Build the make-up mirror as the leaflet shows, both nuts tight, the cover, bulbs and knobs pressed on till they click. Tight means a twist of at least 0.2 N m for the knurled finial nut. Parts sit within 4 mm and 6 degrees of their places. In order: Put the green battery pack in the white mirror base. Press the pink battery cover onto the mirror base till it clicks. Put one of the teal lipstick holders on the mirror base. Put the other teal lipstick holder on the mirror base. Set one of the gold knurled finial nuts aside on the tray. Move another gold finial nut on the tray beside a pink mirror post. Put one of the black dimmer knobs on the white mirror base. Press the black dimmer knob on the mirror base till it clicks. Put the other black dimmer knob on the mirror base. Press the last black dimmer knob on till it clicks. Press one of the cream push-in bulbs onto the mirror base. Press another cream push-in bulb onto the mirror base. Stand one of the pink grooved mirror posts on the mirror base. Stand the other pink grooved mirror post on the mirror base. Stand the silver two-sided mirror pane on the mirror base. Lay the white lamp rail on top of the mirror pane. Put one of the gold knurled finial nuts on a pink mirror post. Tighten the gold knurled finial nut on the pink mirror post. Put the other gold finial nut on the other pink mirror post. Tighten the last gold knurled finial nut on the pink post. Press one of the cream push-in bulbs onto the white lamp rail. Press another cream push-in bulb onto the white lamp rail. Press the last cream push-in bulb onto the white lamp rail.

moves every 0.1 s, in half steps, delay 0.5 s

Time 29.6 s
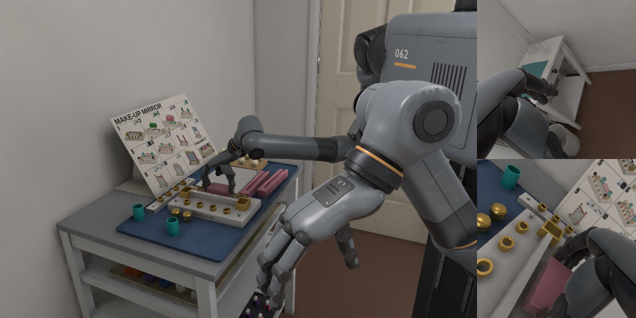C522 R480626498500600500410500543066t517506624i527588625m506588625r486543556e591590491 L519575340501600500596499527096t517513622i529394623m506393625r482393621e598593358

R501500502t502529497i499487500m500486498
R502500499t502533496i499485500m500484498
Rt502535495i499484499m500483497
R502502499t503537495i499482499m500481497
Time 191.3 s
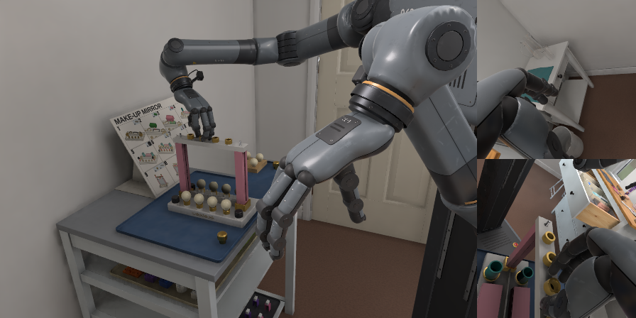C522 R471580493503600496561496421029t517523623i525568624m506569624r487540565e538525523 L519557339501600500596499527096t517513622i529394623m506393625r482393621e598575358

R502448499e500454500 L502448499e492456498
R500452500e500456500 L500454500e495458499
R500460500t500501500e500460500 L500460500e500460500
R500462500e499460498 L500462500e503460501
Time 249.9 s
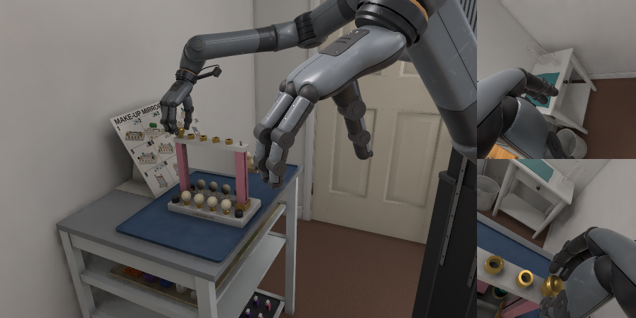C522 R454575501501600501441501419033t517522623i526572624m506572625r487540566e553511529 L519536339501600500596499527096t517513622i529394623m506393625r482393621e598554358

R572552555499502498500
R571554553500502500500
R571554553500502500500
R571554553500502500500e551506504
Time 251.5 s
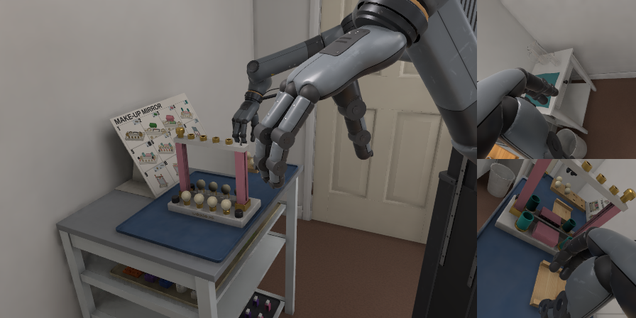C522 R507604541501600500436500423038t517519623i526574624m506574625r487540566e592514534 L519536339501600500596499527096t517513622i529394623m506393625r482393621e598554358

R543538533502502499500
R526532520
R512526509
R504514502
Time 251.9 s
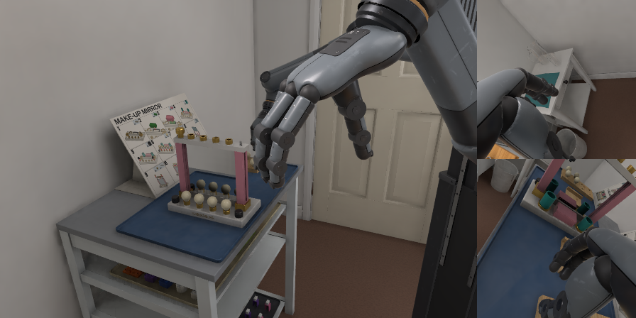C522 R523616553500600499435500424038t517519623i526574624m506574625r487540566e595519531 L519536340501600500596499527096t517513622i529394623m506393625r482393621e598554358

hold
R500500500500500500500
hold
hold
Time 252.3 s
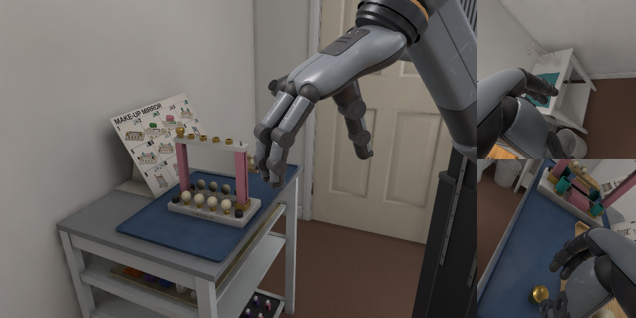C522 R532624560500600500434500425038t517519623i526574624m506574625r487540566e592524528 L519536340501600500596499527096t517513622i529394623m506393625r482393621e598554358

R499508498
R499516498
R499524498
R500530500t500502500i500498500m500497500
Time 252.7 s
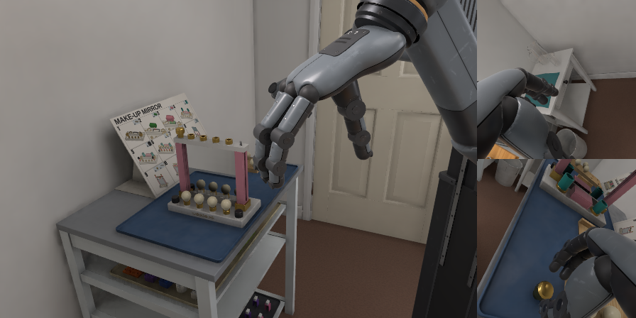C522 R533626560501600500434501425038t517519623i526574624m506574625r487540566e590525527 L519536339501600500596499527096t517513622i529394623m506393625r482393621e598554358

R500528500t500508500i499492500m500492500
R500518500t500512500i499489500m500488500
R500508500t500511500i499490500m500495500
Rt500503500i500495500m500495500
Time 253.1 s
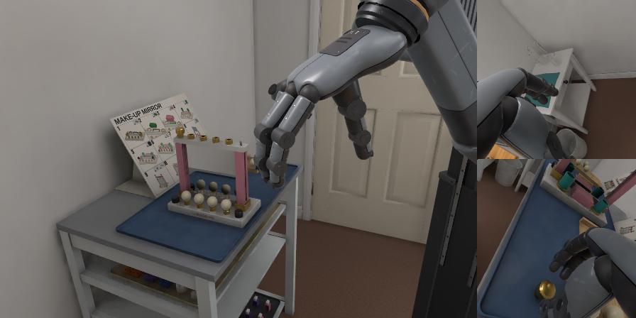C522 R533628560501600500434500425038t517519623i526574624m506574625r487540566e588526527 L519536339501600500596499527096t517513622i529394623m506393625r482393621e598554358

R503500501t500504499i500497499m500496499
Rt502520493i499490496m500488495r500501498
Rt504534485i499483493m500483491r500500497
Rt505536483i499482493m500481491
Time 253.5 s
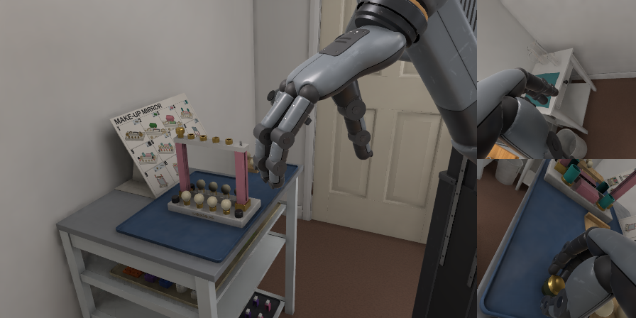C522 R533634560501600500434500425024t517526623i525567625m506566625r487540566e582529525 L519536340501600500596499527096t517513622i529394623m506393625r482393621e598554358

R500498500t505537482i498481493m500480490r500500497
R500488500r500500497
R499472498t504535484r500500497
R497452495500496500500t504531486i499483493m500481491r500500497e547468521
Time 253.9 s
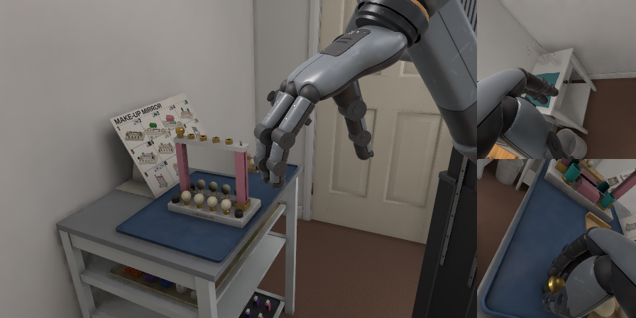C522 R533634560501600500434500425017t517529623i525563624m506563625r487540566e582529525 L519536339501600500596499527096t517513622i529394623m506393625r482393621e598554358

R494438485500492500500t503528489i499485495m500484493e550458526
R485432463500478500500t503525491i499487496m500486494r500501497e545456525
R474432441498464501500t503522492i499489496
R469438423497456499500t503520493i499490497m500487495
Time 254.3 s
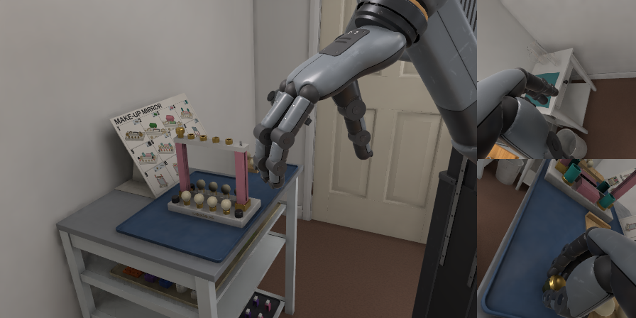C522 R533633560501600500434501425015t517531623i525562624m506563624r487540562e583529525 L519536339501600500596499527096t517513622i529394623m506393625r482393621e598554358

R465444416499452498500t502518494i499491497m500488495r500501499
R464446415500450500500
R465446416498450501500t502519493r500501499
R466446415497450499500t502521493i499490497e467476515
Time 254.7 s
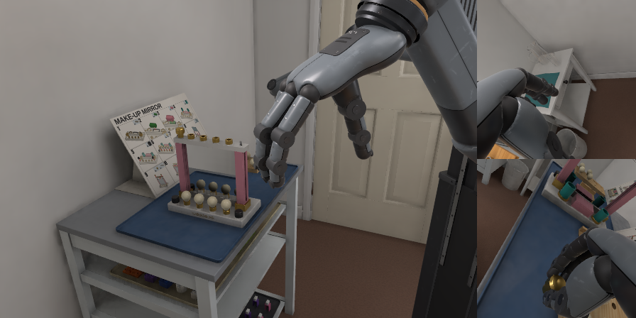C522 R531621556501600501441501419016t517531623i525562624m506563625r487541559e594520530 L519536340501600500596499527096t517513622i529394623m506393625r482393621e598554358

R465446416497450499500t502523492i499489496m500487494e460476514
R463446417500450500500t503526490i499487495m500485493r500501500
R465446416500450500500
R464446415500450500500
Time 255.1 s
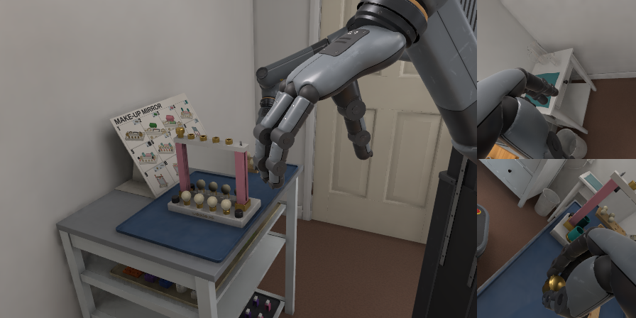C522 R523606536501600501478501403016t517530623i525562625m506563625r487542557e594512534 L519536339501600500596499527096t517513622i529394623m506393625r482393621e598554358

R465446416498452501500t503527489i499487495m500485493
R465446416497452499500
R465446416499450498500
R465446416500450500500
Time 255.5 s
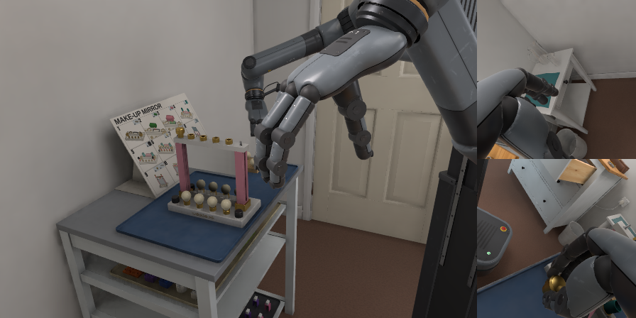C522 R516596520501600501511501401016t517530623i525562624m506563625r486543556e587508537 L519536340501600500596499527096t517513622i529394623m506393625r482393621e598554358

R467450420500454500500t503526490
R473456430500460500500
R478466443500468500500t503525491i499488496m500486494
R485488463497480499500
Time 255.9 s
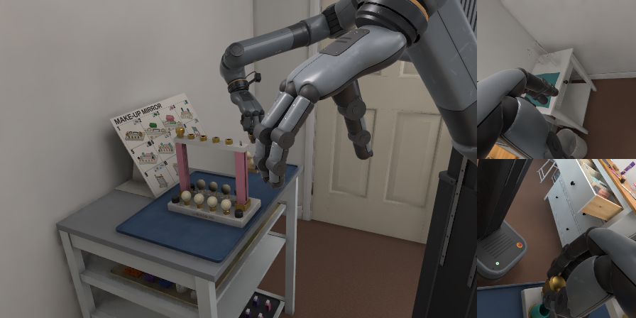C522 R508584502500600500548500412016t517530623i525562624m506563625r486543556e574507536 L519536339501600500596499527096t517513622i529394623m506393625r482393621e598554358

R493508481497488499500t503524491
R498510492
Rt503523492i499489496m500487494
hold
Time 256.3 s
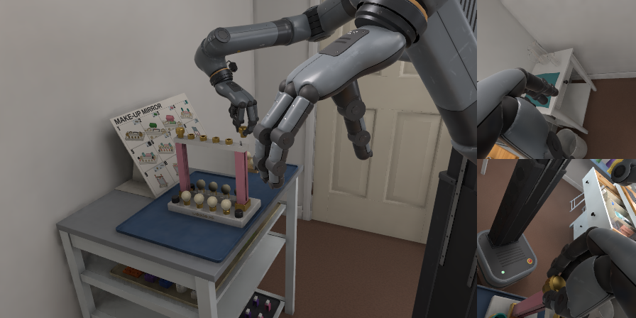C522 R501573485500600501575500434016t517530623i525562624m506563625r486543556e558509532 L519536339501600500596499527096t517513622i529394623m506393625r482393621e598554358

hold
R501502502496500498500
R501508502494500497500
R501512502494500497500
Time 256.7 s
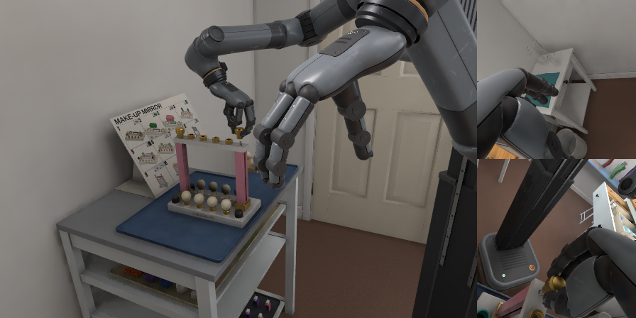C522 R498573479501600500582499443016t517530623i525562624m506563625r486543556e553512528 L519536339501600500596499527096t517513622i529394623m506393625r482393621e598554358

R501514502
hold
Rt503524491m500486494
hold
